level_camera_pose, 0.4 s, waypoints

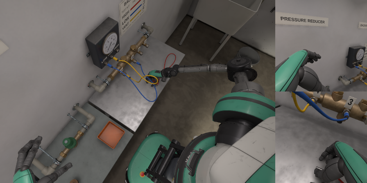R 155 972 494, -19 94 -29, -80 2 60, 13, tips 15 27 125, 15 66 125, 7 44 74, -10 40 66, -22 39 59. L -212 502 15, 22 65 73, 71 40 -58, 96, tips 15 12 123, 21 -106 124, 4 -106 125, -13 -107 122, -28 -104 102. Base. Camera 990, 6 91 40, 100 -7 0
R539743373481594471420502560013t500500500i500500500m500500500r500500500l500500500 L447626254522565573571540442096t500500500i500500500m500500500r500500500l500500500 B500500500

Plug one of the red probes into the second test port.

R538743378478594474425501566013m500500499l501500499
